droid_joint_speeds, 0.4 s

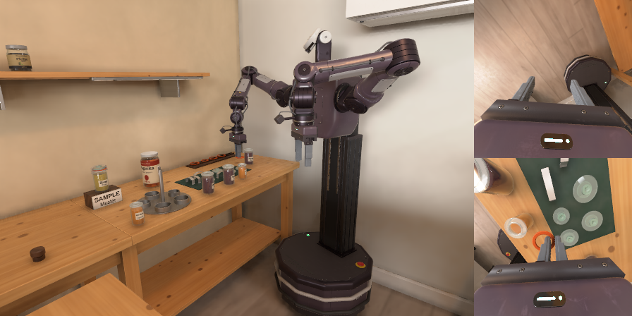R joints -16 116 -2 134 -60 5 140, 320 -340 109, 0 0 -100, -3 -100 0, 8. L joints 138 53 -132 111 -79 25 118, 447 287 233, -1 0 -100, -38 -93 0, 73. Torso joints 617. Base. Camera 1135 989 494, -50 -83 -25, -85 53 -3

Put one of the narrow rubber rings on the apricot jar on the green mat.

[-0.75, 0.40, 0.87, -0.03, 0.12, 0.11, 0.12, 1.00, 0.00, 0.00, 0.00, 0.01, 0.00, 0.00, 0.01, 0.34, 0.002, 0.000, 0.000, 0.000]
